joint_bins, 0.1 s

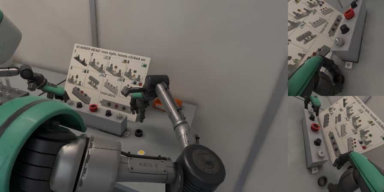R joints 63 61 -52 106 80 -64 -8, 529 -201 98, 0 0 -100, 70 71 0, 45, tips 15 16 124, 24 77 125, 6 77 125, -10 40 64, -21 39 57. L joints 73 64 -77 104 82 -46 -8, 525 201 18, 0 -1 -100, -70 71 0, 25, tips 15 -26 124, 24 -66 126, 5 -66 125, -10 -43 55, -22 -42 51. Torso joints 223. Base. Camera -136 -461 598, 82 29 -50, 37 -93 5

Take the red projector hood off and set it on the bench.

132 121 127 131 122 124 138 120 128 128 128 128 128 128 128 128 128 128 128 129 128 128 128 128 128 128 128 128 128 128 27 128 128 128 128 128 128 128 128 128 128 128 128 128 128 128 128 128 128 128
